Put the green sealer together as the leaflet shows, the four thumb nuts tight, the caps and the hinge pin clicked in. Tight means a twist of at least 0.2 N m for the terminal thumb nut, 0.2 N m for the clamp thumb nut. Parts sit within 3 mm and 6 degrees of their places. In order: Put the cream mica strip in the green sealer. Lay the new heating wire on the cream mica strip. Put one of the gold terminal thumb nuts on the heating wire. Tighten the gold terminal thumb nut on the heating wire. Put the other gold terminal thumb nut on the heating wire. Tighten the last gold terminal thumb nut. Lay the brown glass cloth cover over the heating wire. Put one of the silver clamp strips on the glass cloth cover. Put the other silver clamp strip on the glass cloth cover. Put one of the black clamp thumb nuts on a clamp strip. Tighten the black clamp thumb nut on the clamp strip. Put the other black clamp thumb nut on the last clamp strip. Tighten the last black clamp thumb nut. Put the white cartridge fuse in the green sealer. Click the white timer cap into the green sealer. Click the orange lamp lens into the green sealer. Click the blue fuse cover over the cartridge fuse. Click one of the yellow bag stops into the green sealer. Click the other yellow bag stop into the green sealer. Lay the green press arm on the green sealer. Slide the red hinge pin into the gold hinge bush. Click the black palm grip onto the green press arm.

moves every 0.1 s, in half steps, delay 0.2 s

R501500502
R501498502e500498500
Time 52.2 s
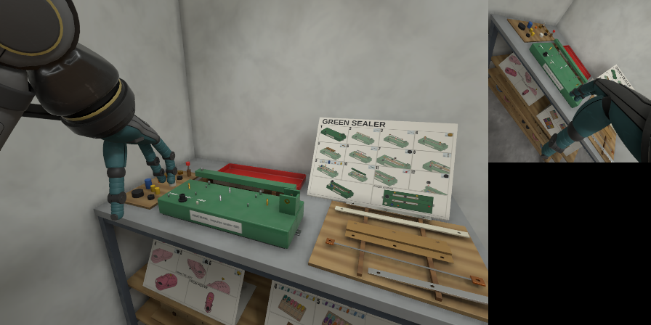C520 R464531327500600500526500597081t513490603i518589604m503590605e420550287

R501490502e500490500
R501480502e500480500
R501468502e500468500
R501458502e500458500
R501448502e509454504
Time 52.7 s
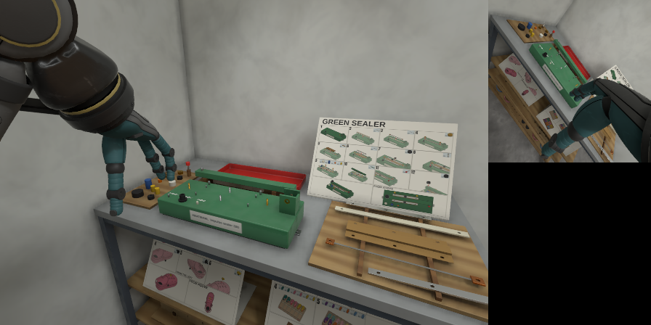C520 R464529327500600500526500597081t513490603i518589604m503590605e420548287

R503438501e515452502
R503434501e513448502
R501430502e509444499
R501436502e500442500
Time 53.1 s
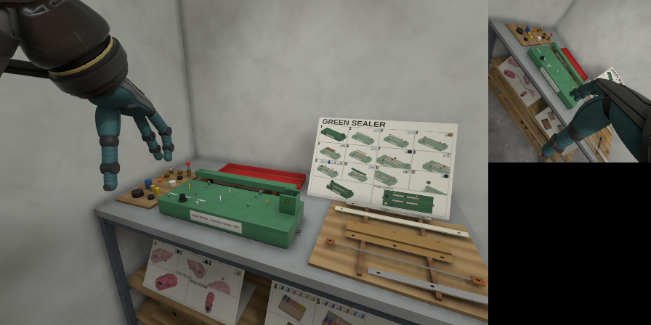C520 R464520327500600500526500596081t513490603i518589604m503590605e421541288

R501436502e500440500
R503438501e496440500
R503438501e496440500
R501438502e496440500
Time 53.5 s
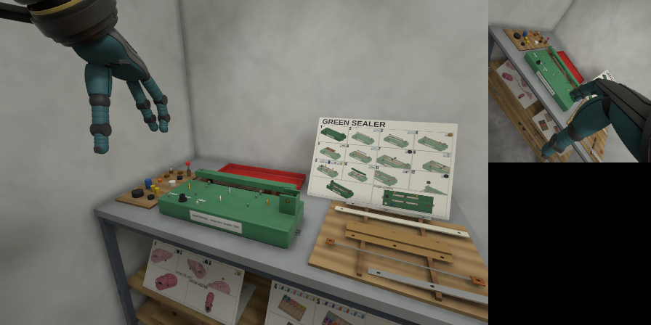C520 R464510327501600500526499596081t513490603i518589604m503590605e423532288

R501438502e496440500
R501438502e496440500
R501438502e496440500
R501436502e497440502
